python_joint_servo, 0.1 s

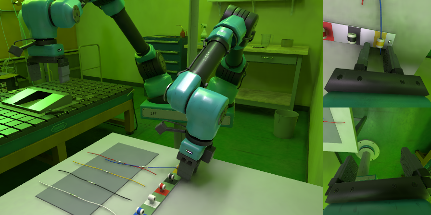R joints -2 32 82 -22 68 11, 669 -346 1078, 0 0 -100, 0 -100 0, 94. L joints -10 59 68 -6 58 -90, 755 117 870, -6 -24 -97, -97 24 0, 32. Camera 1348 206 1257, -91 -25 -33, -26 97 0
right.servo_j([-0.040, 0.553, 1.433, -0.377, 1.195, 0.186])
right.gripper.move(0.094)
left.servo_j([-0.173, 1.023, 1.194, -0.112, 1.005, -1.565])
left.gripper.move(0.032)

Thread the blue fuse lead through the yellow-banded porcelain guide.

left.servo_j([-0.168, 1.024, 1.192, -0.114, 1.006, -1.570])
